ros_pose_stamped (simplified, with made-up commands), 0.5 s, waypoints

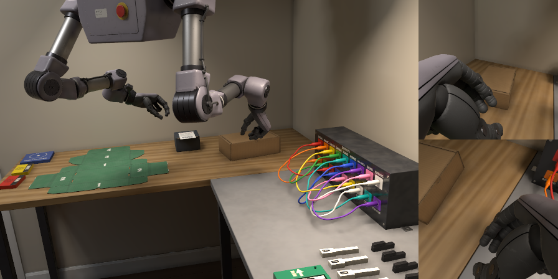R 318 -225 191, -4 65 -76, 76 -47 -45, 22, tips 15 28 124, 22 65 125, 5 65 125, -11 40 66, -27 37 59. L 258 131 253, 10 -66 -75, -97 8 -21, 22, tips 15 -28 124, 22 -65 125, 5 -66 125, -11 -40 66, -27 -38 59. Base. Camera -904 -868 596, 79 53 -29, 54 -84 -6
right_pose: {position: {x: 0.3176, y: -0.2249, z: 0.1908}, orientation: {x: -0.849, y: -0.399, z: -0.126, w: 0.322}}
right_gripper: {position: 0.0224}
right_thumb: {thumb_x: 0.0153, thumb_y: 0.0280, thumb_z: 0.1243}
right_index: {index_x: 0.0221, index_y: 0.0654, index_z: 0.1252}
right_middle: {middle_x: 0.0050, middle_y: 0.0654, middle_z: 0.1253}
right_ring: {ring_x: -0.0113, ring_y: 0.0400, ring_z: 0.0663}
right_little: {little_x: -0.0270, little_y: 0.0375, little_z: 0.0595}
left_pose: {position: {x: 0.2583, y: 0.1306, z: 0.2527}, orientation: {x: 0.605, y: -0.713, z: 0.304, w: 0.185}}
left_gripper: {position: 0.0222}
left_thumb: {thumb_x: 0.0146, thumb_y: -0.0284, thumb_z: 0.1240}
left_index: {index_x: 0.0221, index_y: -0.0653, index_z: 0.1251}
left_middle: {middle_x: 0.0050, middle_y: -0.0658, middle_z: 0.1254}
left_ring: {ring_x: -0.0113, ring_y: -0.0400, ring_z: 0.0660}
left_little: {little_x: -0.0271, little_y: -0.0378, little_z: 0.0591}
base: {forward: 0.0000, left: 0.0000, turn_left: 0.000}

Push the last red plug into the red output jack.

right_pose: {position: {x: 0.2641, y: -0.1387, z: 0.2376}, orientation: {x: -0.638, y: -0.684, z: -0.277, w: 0.221}}
right_gripper: {position: 0.0228}
right_thumb: {thumb_x: 0.0153, thumb_y: 0.0273, thumb_z: 0.1247}
right_index: {index_x: 0.0220, index_y: 0.0657, index_z: 0.1249}
right_middle: {middle_x: 0.0050, middle_y: 0.0653, middle_z: 0.1250}
right_ring: {ring_x: -0.0113, ring_y: 0.0400, ring_z: 0.0664}
right_little: {little_x: -0.0273, little_y: 0.0377, little_z: 0.0590}
left_pose: {position: {x: 0.2582, y: 0.1310, z: 0.2527}, orientation: {x: 0.605, y: -0.713, z: 0.304, w: 0.184}}
left_gripper: {position: 0.0223}
left_thumb: {thumb_x: 0.0144, thumb_y: -0.0285, thumb_z: 0.1247}
left_index: {index_x: 0.0220, index_y: -0.0653, index_z: 0.1251}
left_middle: {middle_x: 0.0050, middle_y: -0.0665, middle_z: 0.1245}
left_ring: {ring_x: -0.0113, ring_y: -0.0400, ring_z: 0.0661}
left_little: {little_x: -0.0272, little_y: -0.0381, little_z: 0.0586}
